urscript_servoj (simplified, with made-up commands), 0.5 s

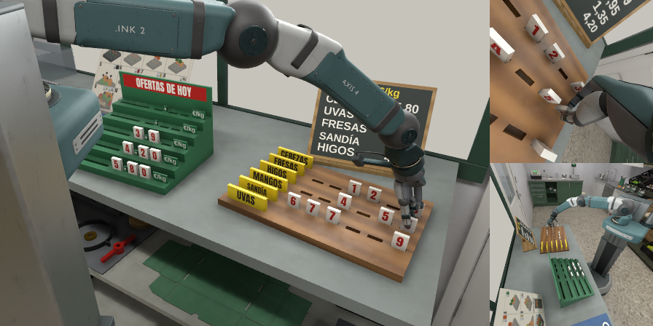R joints 75 88 39 25 -42, 235 -702 46, -40 -8 -92, 72 -64 -26, 0, tips 15 36 125, 16 58 126, 7 43 74. Torso joints 844. Base. Camera -441 -326 567, 87 -1 -49, 0 -100 2
servoj([1.3111, 1.5316, 0.6843, 0.4427, -0.7327])
rq_move(255)
set_thumb([0.015, 0.036, 0.125])
set_index([0.016, 0.058, 0.126])
set_middle([0.007, 0.043, 0.074])
set_torso([0.844])
set_base([0.000, 0.000, 0.0000])

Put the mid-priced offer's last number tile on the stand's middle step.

servoj([1.3014, 1.4809, 0.7760, 0.4016, -0.7342])
set_thumb([0.016, 0.043, 0.123])
set_index([0.017, 0.050, 0.124])
set_middle([0.007, 0.043, 0.070])
set_base([0.000, 0.000, 0.0002])
